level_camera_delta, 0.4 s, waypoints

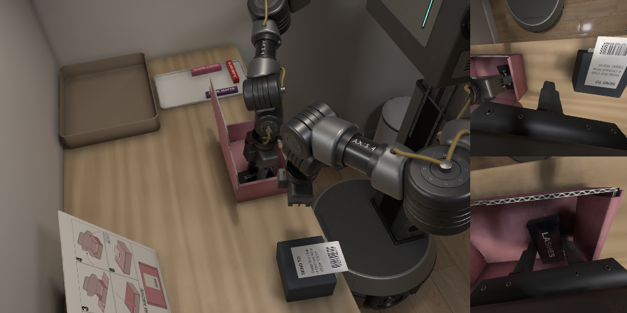R 28 938 742, -16 99 -6, 36 0 -93, 48. L 109 816 572, -4 99 16, -2 16 -99, 0. Camera 1770, -2 76 65, 100 3 0

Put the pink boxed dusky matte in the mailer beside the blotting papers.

R500501500500499500515 L500500500500500500500
